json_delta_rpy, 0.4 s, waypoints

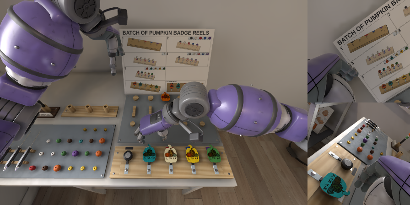R 367 4 49, 2 -1 -100, -1 100 -1, 52, tips 15 13 124, 24 80 125, 6 81 126, -10 40 66. L 563 125 235, -1 0 -100, -100 0 1, 96, tips 15 12 123, 21 -106 124, 4 -106 125, -13 -107 122. Base. Head 0 50. Camera 177 0 476, 64 0 -77, 0 -100 0

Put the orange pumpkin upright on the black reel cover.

{"right": {"position": {"x": 160.2, "y": -43.9, "z": 0.6}, "rotation": {"roll": 0.6, "pitch": 0.7, "yaw": -0.4}, "thumb": {"thumb_x": 0.1, "thumb_y": -0.8, "thumb_z": 0.0}, "index": {"index_x": 0.0, "index_y": 0.2, "index_z": 0.0}, "middle": {"middle_x": 0.0, "middle_y": 0.1, "middle_z": 0.0}, "ring": {"ring_x": 0.0, "ring_y": -0.1, "ring_z": 0.6}}, "left": {"position": {"x": 0.1, "y": 0.2, "z": 0.1}}, "head": {"pan": 0.1, "tilt": 0.0}}
